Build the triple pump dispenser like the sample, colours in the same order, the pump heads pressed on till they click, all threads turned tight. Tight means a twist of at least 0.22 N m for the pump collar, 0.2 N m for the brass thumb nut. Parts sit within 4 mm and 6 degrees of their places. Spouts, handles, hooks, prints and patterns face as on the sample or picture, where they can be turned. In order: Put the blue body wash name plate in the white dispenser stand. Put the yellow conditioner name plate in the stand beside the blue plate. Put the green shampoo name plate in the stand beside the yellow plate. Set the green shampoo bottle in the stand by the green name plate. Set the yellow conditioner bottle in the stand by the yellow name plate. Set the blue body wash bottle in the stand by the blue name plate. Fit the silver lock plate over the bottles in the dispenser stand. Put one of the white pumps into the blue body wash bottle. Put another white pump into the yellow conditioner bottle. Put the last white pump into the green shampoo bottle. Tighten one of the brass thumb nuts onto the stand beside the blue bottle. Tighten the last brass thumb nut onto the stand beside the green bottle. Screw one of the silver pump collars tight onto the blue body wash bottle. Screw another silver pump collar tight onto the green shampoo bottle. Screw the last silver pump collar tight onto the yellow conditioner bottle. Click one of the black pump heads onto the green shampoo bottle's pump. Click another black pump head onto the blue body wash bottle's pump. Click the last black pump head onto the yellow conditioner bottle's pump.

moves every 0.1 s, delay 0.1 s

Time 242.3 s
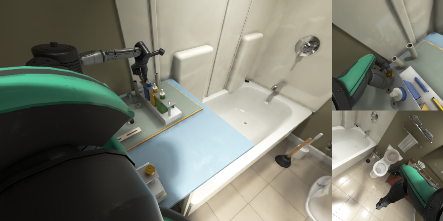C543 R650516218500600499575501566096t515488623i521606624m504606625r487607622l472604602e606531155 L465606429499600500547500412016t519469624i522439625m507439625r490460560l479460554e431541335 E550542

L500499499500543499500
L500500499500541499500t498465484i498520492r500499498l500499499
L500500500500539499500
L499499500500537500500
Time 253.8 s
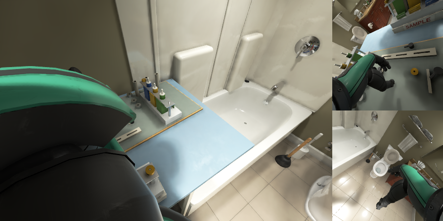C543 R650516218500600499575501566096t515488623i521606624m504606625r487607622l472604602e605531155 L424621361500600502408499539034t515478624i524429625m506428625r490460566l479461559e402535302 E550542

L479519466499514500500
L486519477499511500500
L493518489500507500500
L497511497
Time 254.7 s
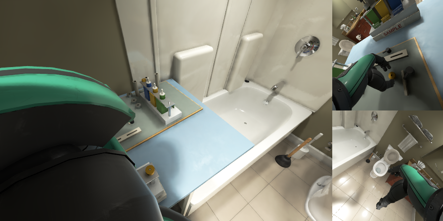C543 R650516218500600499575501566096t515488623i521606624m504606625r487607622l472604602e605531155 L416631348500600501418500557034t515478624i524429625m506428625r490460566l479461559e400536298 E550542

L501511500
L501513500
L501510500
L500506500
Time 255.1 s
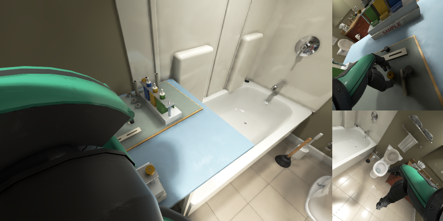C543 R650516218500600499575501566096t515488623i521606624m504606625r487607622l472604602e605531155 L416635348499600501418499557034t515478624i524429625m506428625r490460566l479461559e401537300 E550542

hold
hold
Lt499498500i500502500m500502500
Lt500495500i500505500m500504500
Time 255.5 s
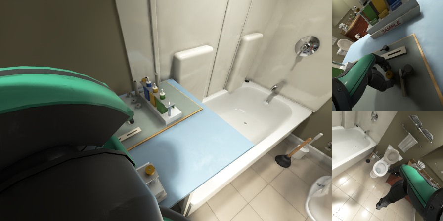C543 R650516218500600499575501566096t515488623i521606624m504606625r487607622l472604602e605531155 L416637348499600501418499557034t515477624i524429625m506428625r490460566l479461559e401538300 E550542

hold
Lt500496500i500505500m500504500
Lt500496500i500505500m500504500
Lt500496500i500505500m500504500
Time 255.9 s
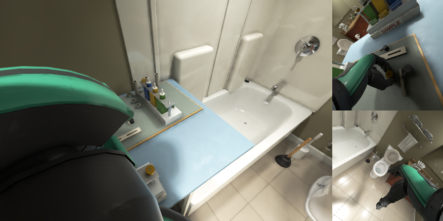C543 R650516218500600499575501566096t515488623i521606624m504606625r487607622l472604602e606531155 L416637348499600501418499557024t515473624i524435625m506433625r490460566l479461559e401538300 E550542

Lt500501500i500503500m500504500
Lt500501500i500500499m500504501
Li500499500m500504501
Lt500498500i500501500m500500499
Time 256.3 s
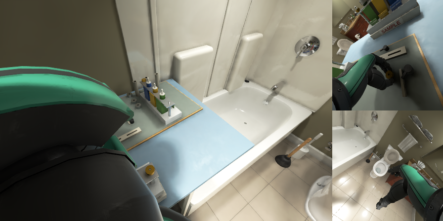C543 R650516218500600499575501566096t515488623i521606624m504606625r487607622l472604602e605531155 L416637348499600501418499557021t515473625i524437625m506438626r490460566l479461559e401538300 E550542

Lt500493498i500504499m500501498r500500499
Lt501488497i499506498m500503498r500500497l500500498
Li499505499m500504499
Li499505499m500505499r500500497l501500497
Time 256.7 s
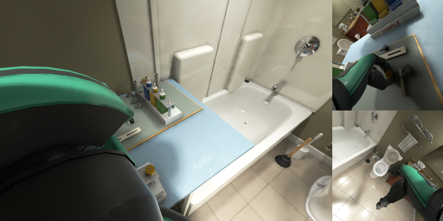C543 R650516218500600499575501566096t515488623i521606624m504606625r487607622l472604602e606531155 L416637348499600501418499557019t515471624i524437625m506438625r490460564l479461558e401538300 E550542

Lr500500497
Li499506498m500505498r500500497l501499498
Lt501490497r500500497l500500498
L501498500t501489497r500500497l500500498
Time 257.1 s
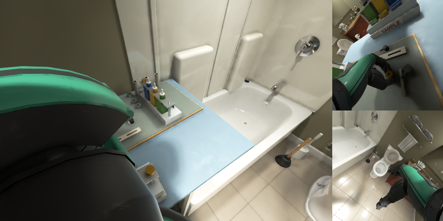C543 R650516218500600499575501566096t515488623i521606624m504606625r487607622l472604602e605531155 L416637348499600501418499557018t515471624i524438625m506438625r490460561l479460555e401538300 E550542

L504490501l500500498
L510482503500501500500r500499498l500499498
L524478508500502500500t501488497l500499498
L537478512499503500500i499506498r500499499
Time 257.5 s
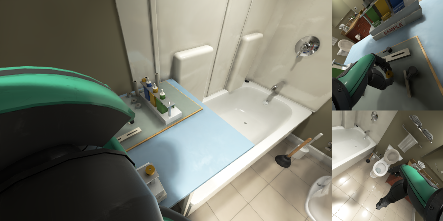C543 R650516218500600499575501566096t515488623i521606624m504606625r487607622l472604602e606531155 L419632349499600501418499558018t515471624i524438625m507438625r490460558l479460553e401536299 E550542

L545479514499504500500t501487497i499507498m499506498r499499499l500499499
L548480515500504500500t501486496
L549480516500504500500r500499499l500499499
L549480516500504500500r500498499
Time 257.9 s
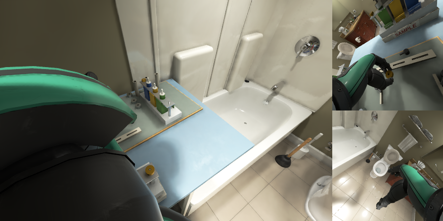C543 R650516218500600499575501566096t515488623i521606624m504606625r487607622l472604602e605531154 L439622355499600501422499562018t515471624i524438625m506439625r490459557l478459551e402534303 E550542

L549480515500504500500
L548480515500504500500
L548481515500504499500
L549481515500504499500
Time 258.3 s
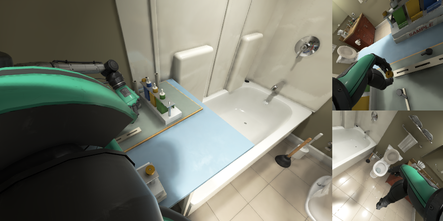C543 R650516218500600499575501566096t515488623i521606624m504606625r487607622l472604602e606531155 L460614362499600501426499567018t515471624i524437625m506439625r490457556l478458551e408535313 E550542

L549480516500504500500
L548480516500504500500
L548480515500504500500
L548481515500504500500
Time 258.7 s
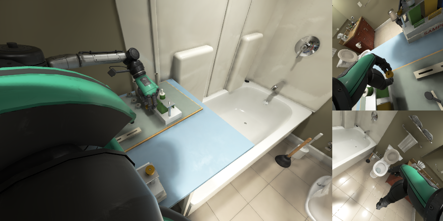C543 R650516218500600499575501566096t515488623i521606624m504606625r487607622l472604602e605531154 L481605369499600500430499572018t515471624i524437625m506439625r490457556l478458551e417538325 E550542

L547482515500504499500
L543486513500503499500
L531497509500503500500
L518507505
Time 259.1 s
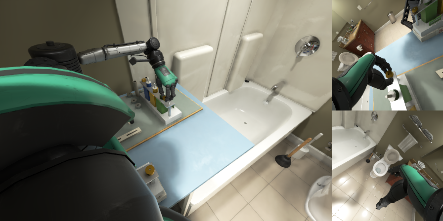C543 R650516218500600499575501566096t515488623i521606624m504606625r487607622l472604602e605531154 L501599375500600499434500575018t515471624i524437625m506439625r490457556l478458551e431541336 E550542

L507507502
hold
L499500500
hold
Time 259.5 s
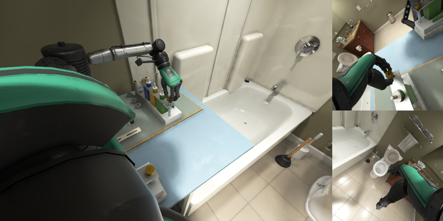C543 R650516218500600499575501566096t515488623i521606624m504606625r487607622l472604602e606531154 L504601377499600499435500576018t515471624i524437625m506439625r490457556l478458551e436542338 E550542

hold
L499502500501500499500
L498504500501500498500
L499504500
L500504500
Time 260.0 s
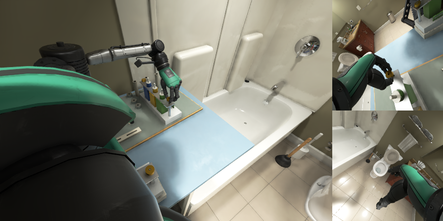C543 R650516218500600499575501566096t515488623i521606624m504606625r487607622l472604602e605531154 L503602377501600501435500576018t515471624i524437625m506439625r490457556l478458551e435542338 E550542

L500503501
hold
L499500500t501488497i499508498m500506497
L498500500
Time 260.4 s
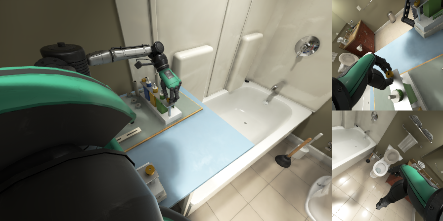C543 R650516218500600499575501566096t515488623i521606624m504606625r487607622l472604602e605531155 L503603377501600500435500576017t515470624i524437625m506438625r490457556l478458551e436542338 E550542

L498500499
L499500499
L501500499
hold
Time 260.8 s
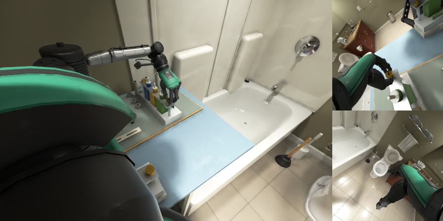C543 R650516218500600499575501566096t515488623i521606624m504606625r487607622l472604602e605531155 L503604377501600501435500576018t515471624i524438625m506439625r490457556l478458551e435542338 E550542

L500501500
L500502501
hold
hold
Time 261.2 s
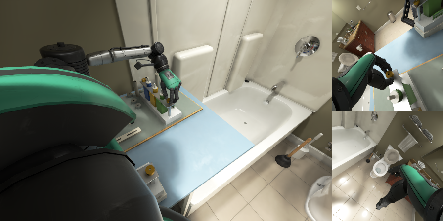C543 R650516218500600499575501566096t515488623i521606624m504606625r487607622l472604602e605531155 L503604377501600501435500576018t515471624i524438625m506439625r490457556l478458551e436542338 E550542

hold
L500503500
L500506500t501490497i499506498m500504498
L500505500t500497499i499502499m500501499
Lt500501500i500499500m500499500
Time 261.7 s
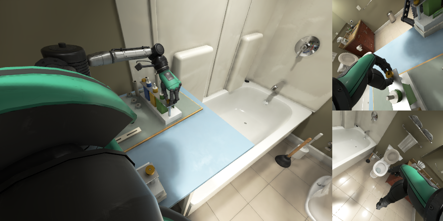C543 R650516218500600499575501566096t515488623i521606624m504606625r487607622l472604602e605531155 L503606377501600500435500576018t515471624i524438625m506439625r490457556l478458551e436543338 E550542

Lt500501500i500499500m500499500
Lt500502500i500498500m500498500
Lt500502500i500498500m500498500
Lt500505500i500493500m500494500r500501501l500501501
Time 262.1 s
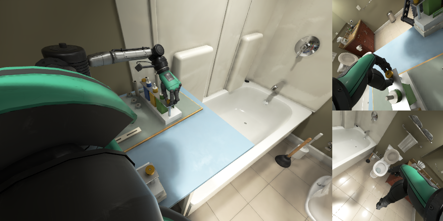C543 R650516218500600499575501566096t515488623i521606624m504606625r487607622l472604602e605531155 L503606377501600501435500576022t515473624i524435625m506436625r490457556l478458551e436543338 E550542

Lt500505500i500492500m500492500r500501502
Lm500494501r500502506l500501504
Lm500497501r500501504l501501503
Ll501501506
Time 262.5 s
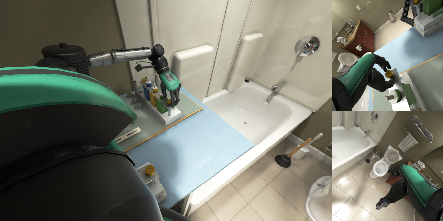C543 R650516218500600499575501566096t515488623i521606624m504606625r487607622l472604602e605531155 L503606377501600501435500576034t514478624i524428625m506429625r490459559l478459552e436543338 E550542

Lm500499500r500502503
Lr500502503l500501504
Lr500501503l500500502
hold
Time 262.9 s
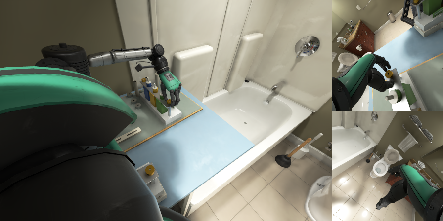C543 R650516218500600499575501566096t515488623i521606624m504606625r487607622l472604602e605531155 L503606377501600501435500576036t514479624i524427625m506427625r490461564l478461559e436543338 E550542

L500500500501499500500r500499501
L500498500501493500500r500499501
L499497500500485500500r500499501
L499498500500475500500
L499499499500466500500
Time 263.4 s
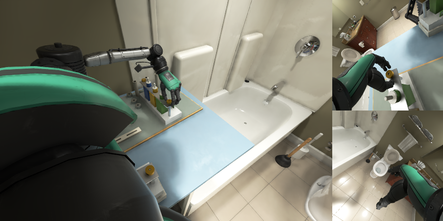C543 R650516218500600499575501566096t515488623i521606624m504606625r487607622l472604602e605531154 L503606377501600501427500568036t514479624i524427625m506427625r490460565l478461559e433542336 E550542

L499499499500462500500
L500499500500462500500
L500500500500470499500
L502499500500480499500e487499490
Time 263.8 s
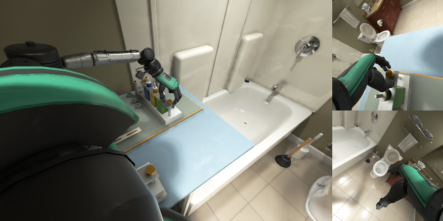C543 R650516218500600499575501566096t515488623i521606624m504606625r487607622l472604602e606531155 L503605377500600502402499521036t514479624i524427625m506427625r490460566l478461559e422539329 E550542

L507499500500490500500
L513500500
L511499503
L507500506t501497500
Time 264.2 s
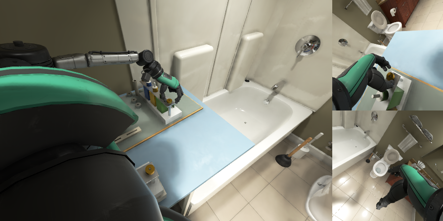C543 R650515218500600499575500566096t515488623i521606624m504606625r487607622l472604602e606531155 L506604377500600502400500502039t514481624i524427625m506427625r490460566l478461559e420538327 E550542

L507500506t500494500
L509500505t500493500
L510500503t500491499
L511500500t501489499
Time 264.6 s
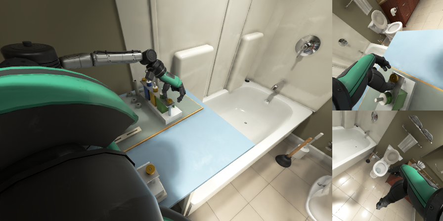C543 R650515218500600499575500566096t515488623i521606624m504606625r487607622l472604602e606531155 L508604379500600502400500502043t514486625i524427625m506427625r490460566l478461559e423539330 E550542

L510500496t503488499
L508499492t505488499
L506499490t507490499
L503500488t508494499
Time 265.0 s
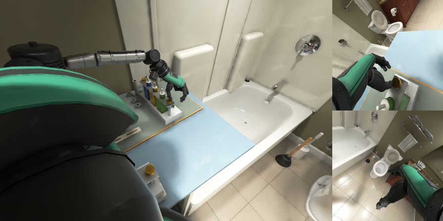C543 R650515218500600499575501566096t515488623i521606624m504606625r487607622l472604602e606531155 L512604379500600502400500503035t510477624i524427625m506427625r490460566l478461559e424540330 E550542

L498501489t507500500
L495501491t503504501
L493500494t500507501
L491501497t500509502
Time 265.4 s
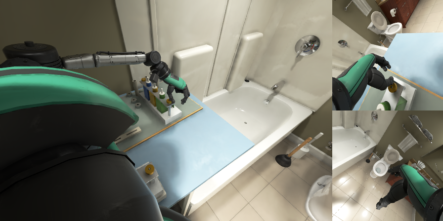C543 R650515218500600499575501566096t515488623i521606624m504606625r487607622l472604602e606531155 L512604375500600502400500503027t517470623i524427625m506427625r490460566l478461559e422539330 E550542

L490501500t498510502
L489501502t497511502
L490501506t495513501
L491501509t493513501
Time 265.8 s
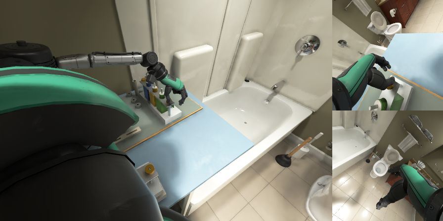C543 R650515218500600500575501566096t515488623i521606624m504606625r487607622l472604602e605531155 L509604374500600502400500503030t521472624i524427625m506427625r490460566l478461559e420538328 E550542

L494501511t491510500
L498500512t490506500
L503500511t492501500
L505500508t499496500
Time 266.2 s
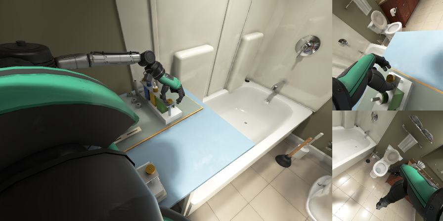C543 R650515218500600499575501566096t515488623i521606624m504606625r487607622l472604602e606531155 L507605377500600502400500502044t513486625i524427625m506427625r490460566l478461559e421538328 E550542

L507499505t503493500
L508499502
L509499500t504493499
L509500497t504492499
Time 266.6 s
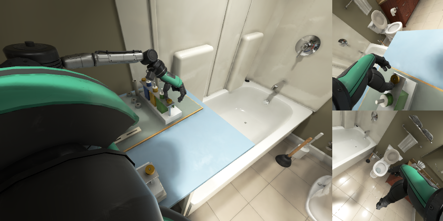C543 R650515218500600499575501566096t515488623i521606624m504606625r487607622l472604602e606531155 L509605380500600502400500503043t512485625i524427625m506427625r490460566l478461559e423539330 E550542

L509500494t505491499
L508499490t507490499
L504499488
L500500487t511493500
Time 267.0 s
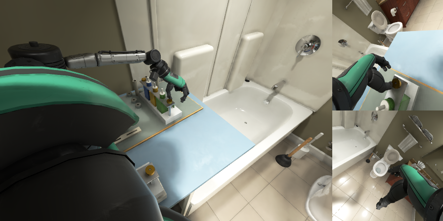C543 R650515218500600499575501566096t515488623i521606624m504606625r487607622l472604602e606531154 L512605378500600502400500503037t509480624i524427625m506427625r490460566l478461559e424540330 E550542

L496501488500499500500t510499501
L492501491t507503501
L490501495t503505501
L490501498t500506501
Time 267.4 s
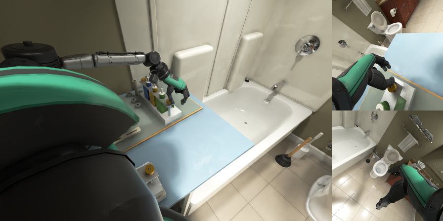C543 R650515218500600499575501566096t515488623i521606624m504606625r487607622l472604602e605531155 L512604374500600502400500502029t520471623i524427625m506427625r490460566l478461559e422539329 E550542

L491502502t498508501
L492501504t496507501
L492500507t494508501
L494500509t492508501
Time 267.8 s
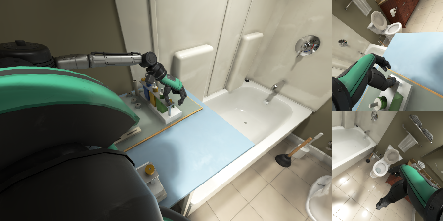C543 R650515218500600499575501566096t515488623i521606624m504606625r487607622l472604602e606531155 L508605374500600502400500502032t522475624i524427625m506427625r490460566l478461559e420538328 E550542

L497500511t490506500
L501500512t489502500
L505500510t491499499
L508500507t494496499
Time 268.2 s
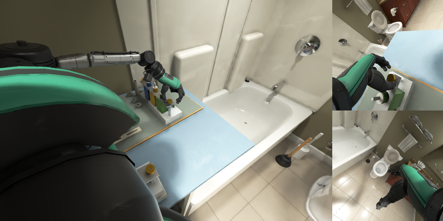C543 R650515218500600499575500566096t515488623i521606624m504606625r487607622l472604602e606531155 L507605378500600502400500502043t516485625i524427625m506427625r490460566l478461559e421538328 E550542

L509500503t498496500
L509499500t501495500
L508499497t503496500
L507499495t505495500
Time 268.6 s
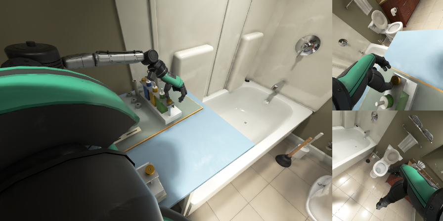C543 R650515218500600499575501566096t515488623i521606624m504606625r487607622l472604602e606531155 L510605379500600502400500502040t509482624i524427625m506427625r490460566l478461559e424539330 E550542

L506500492t507495500
L505500490t509494500
L502500488t511494500
L498500487t513496500
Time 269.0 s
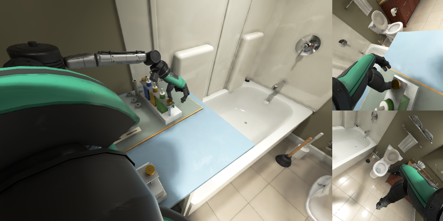C543 R650515218500600499575501566096t515488623i521606624m504606625r487607622l472604602e606531154 L513605378500600502400500503037t507479624i524427625m506427625r490460566l478461559e424539330 E550542

L493500489t512501501
L490501493t509506501
L489502497t504508501
L489501501t500508501
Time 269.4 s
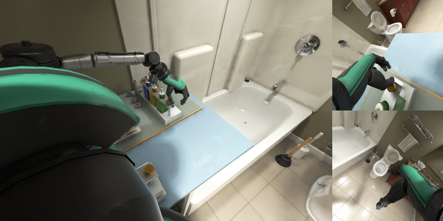C543 R650515218500600500575501566096t515488623i521606624m504606625r487607622l472604602e605531155 L511605374500600502400500503029t521472623i524427625m506427625r490460566l478461559e421539329 E550542

L491500504t497507501
L492500506t495507501
L494500509t493506501
L497500511t492505501
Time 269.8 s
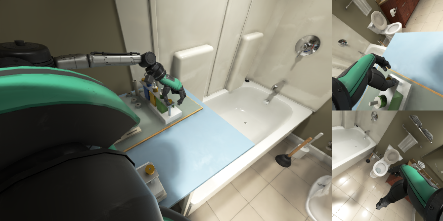C543 R650515218500600499575501566096t515488623i521606624m504606625r487607622l472604602e606531155 L508605374500600502400500502036t523478624i524427625m506427625r490460566l478461559e420538327 E550542

L501500511t491502500
L504500510t491498499
L507500507t492495499
L509499505t495493499
